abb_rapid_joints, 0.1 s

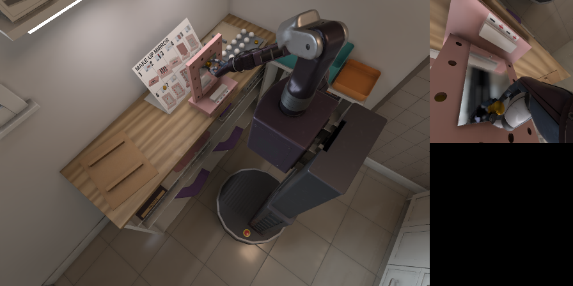R joints 46 70 -75 116 9 -23 -74, 527 -225 1030, 100 4 1, -2 59 -81, 15, tips 13 20 104, 12 59 105, 5 37 56, -8 34 50, -18 34 45. Torso joints 779. Base. Camera -18 352 1817, 30 -31 -90, -77 -64 -4
MoveAbsJ [45.7,70.2,-74.5,116.4,9.1,-23.1,-73.7], vmax, fine, tool0;
g_MoveTo 15.2;
Set_thumb [12.8,19.7,104.1];
Set_index [12.3,58.6,104.9];
Set_middle [5.5,36.5,56.4];
Set_ring [-8.1,34.3,50.1];
Set_little [-18.0,34.1,45.1];
Set_torso [779.4];
Set_base [0.0,0.0,0.0];

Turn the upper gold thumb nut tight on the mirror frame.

MoveAbsJ [47.7,70.0,-76.3,116.8,11.3,-24.8,-75.8], vmax, fine, tool0;
g_MoveTo 11.3;
Set_thumb [12.1,22.9,104.9];
Set_index [13.3,55.6,104.9];
Set_middle [5.4,36.2,62.4];
Set_ring [-8.1,33.9,56.0];
Set_little [-17.3,32.9,50.4];
Set_base [0.0,-0.1,0.0];
